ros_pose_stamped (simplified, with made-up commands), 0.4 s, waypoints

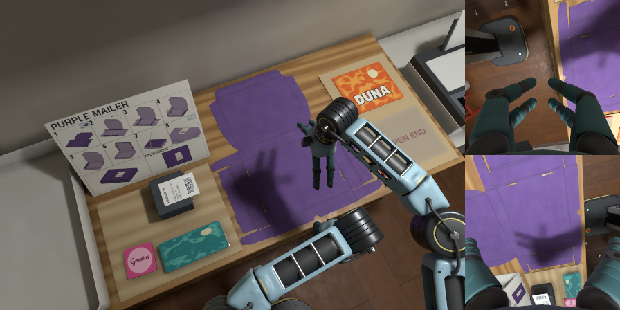R 611 -250 213, 0 0 -100, -98 21 0, 112, tips 19 -94 113, 19 94 113, -19 94 113, -19 -94 113. L 382 -165 224, 0 0 -100, 98 -21 0, 16, tips 19 16 130, 19 -17 130, -19 -17 130, -19 17 130. Base. Camera 385 81 1030, 35 -13 -93, -36 -93 0
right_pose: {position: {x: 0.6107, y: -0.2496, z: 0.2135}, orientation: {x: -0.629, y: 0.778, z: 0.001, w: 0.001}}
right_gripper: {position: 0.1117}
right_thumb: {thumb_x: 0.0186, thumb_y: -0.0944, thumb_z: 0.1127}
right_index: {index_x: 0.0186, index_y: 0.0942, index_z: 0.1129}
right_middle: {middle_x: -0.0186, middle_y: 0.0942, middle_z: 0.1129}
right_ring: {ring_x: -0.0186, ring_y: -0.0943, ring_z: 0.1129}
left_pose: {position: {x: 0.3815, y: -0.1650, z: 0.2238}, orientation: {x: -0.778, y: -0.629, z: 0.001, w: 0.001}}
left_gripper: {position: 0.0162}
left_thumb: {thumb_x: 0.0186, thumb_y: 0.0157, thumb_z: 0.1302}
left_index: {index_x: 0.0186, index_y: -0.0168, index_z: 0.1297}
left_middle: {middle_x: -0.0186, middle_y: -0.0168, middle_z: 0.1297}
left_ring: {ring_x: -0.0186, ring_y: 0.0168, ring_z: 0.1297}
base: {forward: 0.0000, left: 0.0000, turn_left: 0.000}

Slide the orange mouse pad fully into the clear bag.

right_pose: {position: {x: 0.6111, y: -0.2495, z: 0.2132}, orientation: {x: -0.629, y: 0.778, z: 0.001, w: 0.001}}
right_thumb: {thumb_x: 0.0186, thumb_y: -0.0947, thumb_z: 0.1125}
right_index: {index_x: 0.0186, index_y: 0.0948, index_z: 0.1123}
right_middle: {middle_x: -0.0186, middle_y: 0.0948, middle_z: 0.1123}
right_ring: {ring_x: -0.0186, ring_y: -0.0948, ring_z: 0.1123}
left_pose: {position: {x: 0.3818, y: -0.1645, z: 0.2242}, orientation: {x: -0.778, y: -0.629, z: 0.001, w: 0.001}}
left_gripper: {position: 0.0215}
left_thumb: {thumb_x: 0.0186, thumb_y: 0.0187, thumb_z: 0.1312}
left_index: {index_x: 0.0186, index_y: -0.0188, index_z: 0.1307}
left_middle: {middle_x: -0.0186, middle_y: -0.0188, middle_z: 0.1307}
left_ring: {ring_x: -0.0186, ring_y: 0.0188, ring_z: 0.1307}
